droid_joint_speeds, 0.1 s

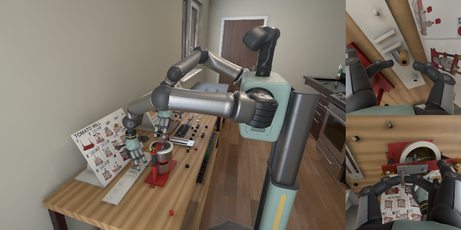R joints 120 -2 -111 90 -63 28 94, 494 93 227, 2 7 -100, -1 100 7, 4, tips 0 -13 129, 23 77 145, 0 8 130, -23 78 145. L joints 98 14 -127 63 -62 22 -69, 656 173 56, 0 0 -100, 86 -50 0, 38, tips 0 28 129, 23 -100 131, 0 -27 131, -23 -102 129. Torso joints 811. Base. Camera 156 950 676, 30 -88 -36, -95 -33 1

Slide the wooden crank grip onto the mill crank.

[0.00, 0.00, 0.00, -0.01, 0.00, 0.00, 0.00, 1.00, 0.000, 0.000, 0.000, 0.000, 0.000, 0.000, 0.000, 0.000, 0.000, 0.000, 0.000, 0.000, -0.10, -0.02, -0.02, -0.05, 0.07, -0.04, 0.00, 0.70, 0.000, 0.000, 0.000, 0.000, 0.000, 0.000, 0.000, 0.000, 0.000, 0.000, 0.000, 0.000, -0.001, 0.000, 0.000, 0.00]
